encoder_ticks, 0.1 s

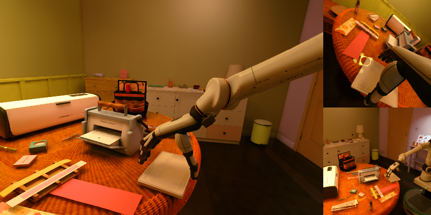R joints 33 -6 127 24 32 -52, 515 -205 47, 2 3 -100, 98 -22 1, 136, tips 21 -24 171, 30 157 172, 6 158 173, -18 157 169, -39 151 143. Torso joints 285. Base. Camera 461 266 363, 16 -96 -24, -98 -18 5
2425,1980,3488,2317,2411,1454,136,21,-24,171,30,157,172,6,158,173,-18,157,169,-39,151,143,285,0,0,2048

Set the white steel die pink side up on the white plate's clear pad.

2427,1970,3476,2289,2435,1471,136,21,-24,170,30,156,173,6,157,174,-18,157,169,-40,154,142,285,0,0,2048
